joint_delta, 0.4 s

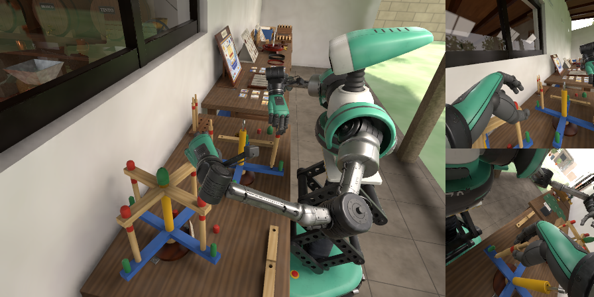R joints 84 29 -62 123 103 -78 -17, 281 55 264, 1 1 -100, -34 94 1, 10, tips 15 34 124, 23 59 125, 6 59 124, -10 43 56, -22 42 51. L joints 36 71 -1 77 142 -84 -33, 467 385 355, -1 -76 -65, -68 48 -56, 46, tips 15 -17 124, 24 -77 126, 6 -78 125, -10 -40 66, -22 -39 59. Torso joints 249. Base. Camera 317 978 774, 17 -81 -56, -98 -22 2

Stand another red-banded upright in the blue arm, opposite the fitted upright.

R497503499504498502500490t501511497i500495498m500495497r500499500l500500500 L500500500500500500500499r500500500l500500500 B500500500
